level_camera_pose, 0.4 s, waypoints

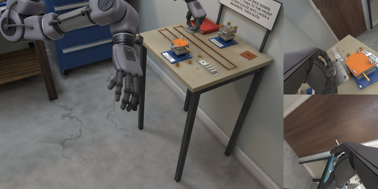R -44 506 565, -36 87 -34, 56 -10 -82, 96, tips 15 -12 123, 26 105 124, 5 106 125, -16 106 122, -40 102 103. L 286 670 1280, 1 100 -1, -52 1 86, 13, tips 15 -26 109, 22 -65 110, 5 -45 63, -12 -42 56, -28 -40 51. Base. Camera 797, 2 66 75, 100 -3 0
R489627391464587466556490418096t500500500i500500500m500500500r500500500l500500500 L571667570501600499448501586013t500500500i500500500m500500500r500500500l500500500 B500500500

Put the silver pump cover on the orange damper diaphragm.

L566667565499600498505502600000t503484493i499515492
